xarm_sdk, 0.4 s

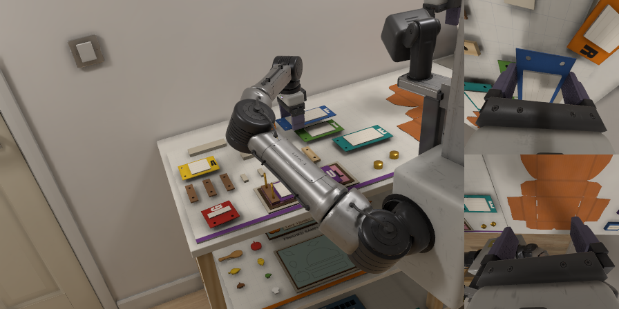R 402 -372 273, 0 0 -100, 0 -100 0, 94. L 579 49 61, 1 0 -100, 98 -21 1, 79. Base. Camera -381 684 684, 78 -33 -53, -48 -86 -16
right.set_servo_cartesian([402.1, -371.9, 272.8, -179.9, 0.0, 0.0])
right.set_gripper_position(850)
left.set_servo_cartesian([578.9, 48.6, 61.5, 179.6, -0.1, 78.1])
left.set_gripper_position(715)
base.move(0.0, 0.0, 0.0)

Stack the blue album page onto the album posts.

right.set_servo_cartesian([402.1, -372.2, 272.8, -180.0, 0.0, 0.0])
left.set_servo_cartesian([505.6, 115.7, 75.3, 180.0, 0.1, 78.1])
left.set_gripper_position(644)
base.move(0.0, 0.1, 0.0)
